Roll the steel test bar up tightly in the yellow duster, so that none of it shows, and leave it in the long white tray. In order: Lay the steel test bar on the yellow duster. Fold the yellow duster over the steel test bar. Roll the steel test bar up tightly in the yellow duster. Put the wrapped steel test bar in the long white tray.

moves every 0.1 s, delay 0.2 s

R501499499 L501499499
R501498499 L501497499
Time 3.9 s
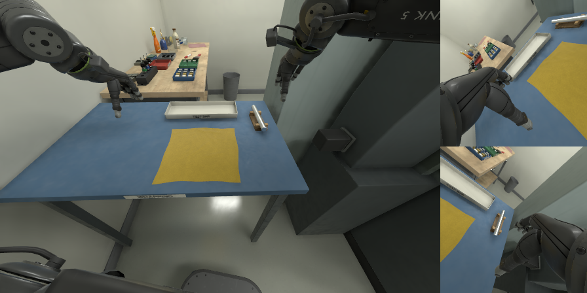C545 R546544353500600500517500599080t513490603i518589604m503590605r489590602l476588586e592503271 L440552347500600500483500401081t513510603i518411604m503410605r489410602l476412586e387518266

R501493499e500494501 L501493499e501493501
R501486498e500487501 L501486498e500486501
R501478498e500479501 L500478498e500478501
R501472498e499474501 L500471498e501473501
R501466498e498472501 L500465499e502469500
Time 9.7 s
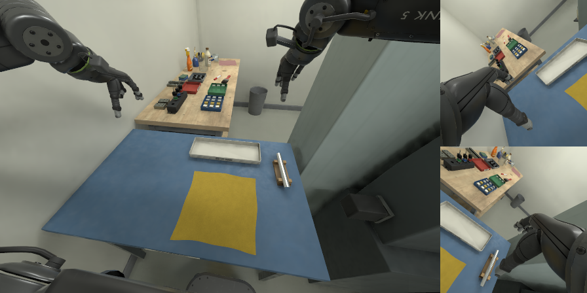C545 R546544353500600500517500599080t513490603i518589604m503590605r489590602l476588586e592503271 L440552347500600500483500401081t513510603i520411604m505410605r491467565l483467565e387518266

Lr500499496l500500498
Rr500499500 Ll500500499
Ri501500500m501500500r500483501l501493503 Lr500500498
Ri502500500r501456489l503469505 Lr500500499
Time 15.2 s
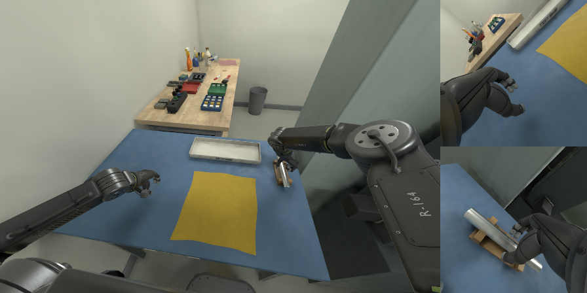C545 R578641357486599501599514490039t513514605i520565605m505565605r492534556l482533550e581552299 L436633329500600500483500401034t513484605i520437605m505437605r492467555l482467550e381582251

Rt500505500i500495500m500495500
Rt500505500i500495500m500495500
Rt500505500i500495500m500495500
Rt500505500i500495500m500495500
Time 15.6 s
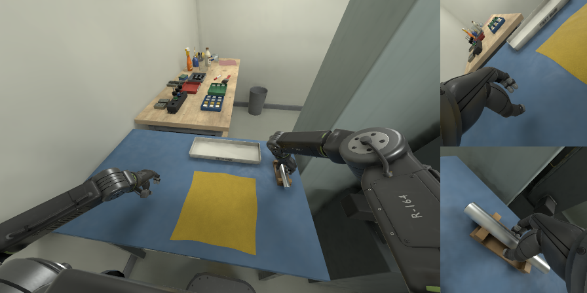C545 R578645357486599501599514490025t513521605i520558605m505559605r492534556l482533550e581556299 L436633329500600500483500401034t513484605i520437605m505437605r492467555l482467550e380582251

Rt500505500i500495500m500495500
Rt500500499i500494500m500495500
Rt500506498i500497499m500497499
Rt501516494i499493497m500494496r500500498l501500498
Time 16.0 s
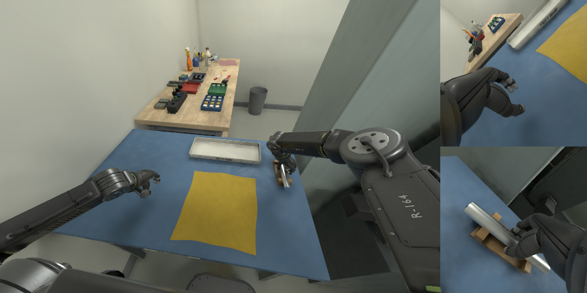C545 R578645357486599501599514490016t513525605i520553606m505554606r492534556l482533550e581556299 L436633329500600500483500401034t513484605i520437605m505437605r492467555l482467550e381582251

Rt502525491i498490496m499491495
Rt503526490i498489496m499490495r500500497
R501498499t503523491m499489495l501500498
R501495499i498488495r500500498
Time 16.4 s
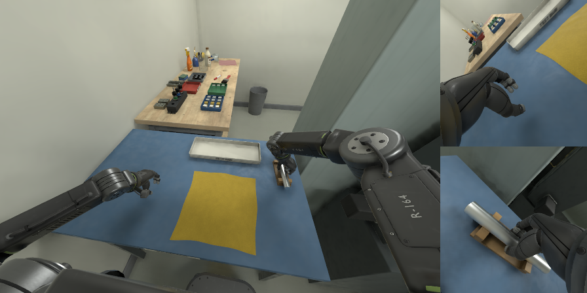C545 R578645357486599501599514490012t513527604i520551605m506551605r492534555l482533549e581556299 L436633329500600500483500401034t513484605i520437605m505437605r492467555l482467550e380582251

R501489499r500500498l500500498
R499479498500499500500r500500498l500500498 L500499498
R495468498500497500500
R488463497500493499500t502521491i499486495r500500498l500500498
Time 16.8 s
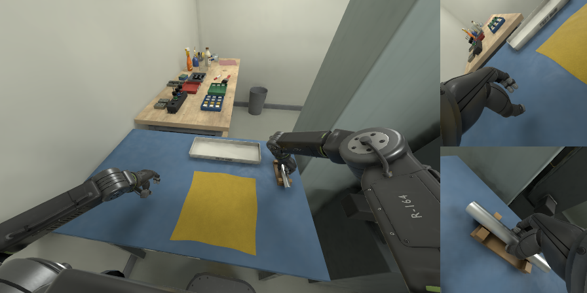C545 R578645357486599501599514490010t513529604i519552605m505552605r492534552l483533547e581556299 L436633329500600500483500401034t513484605i520437605m505437605r492467555l482467550e380582251

R478467495500488499500
R469477494500484499500
R461487493500480499500r500501498l500501499
R456493493500478498500e488495504
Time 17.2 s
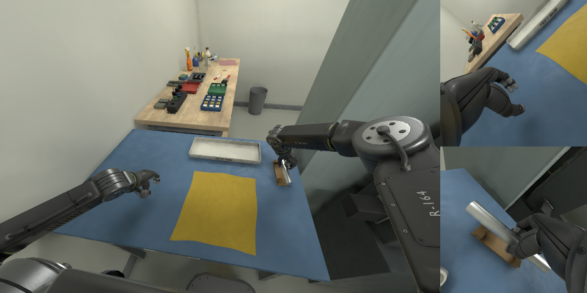C545 R575635357487599500599513496010t513529604i520552605m505552605r492533550l482533545e582548298 L436633329500600500483500401034t513484605i520437605m505437605r492467555l482467550e380582250

R454496493501476498500e487499505
R454497492501476498500
R454498492501476498500
R454497492501476498500
